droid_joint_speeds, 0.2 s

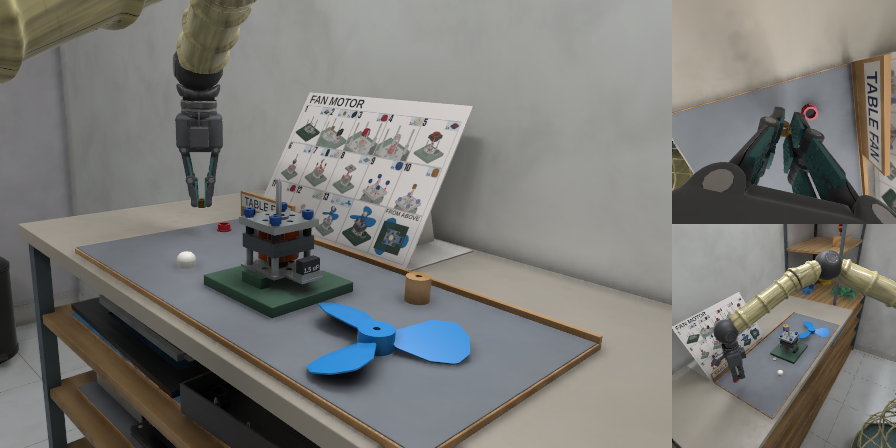R joints 115 2 53 69 -52 -69 9, 859 132 84, 1 0 -100, 68 -73 0, 11. Torso joints 517. Camera 52 -647 326, 83 50 -26, 52 -85 3

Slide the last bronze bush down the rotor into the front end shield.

[0.31, 0.29, 0.00, 0.41, 0.05, -0.05, 0.02, 0.93, -0.001]
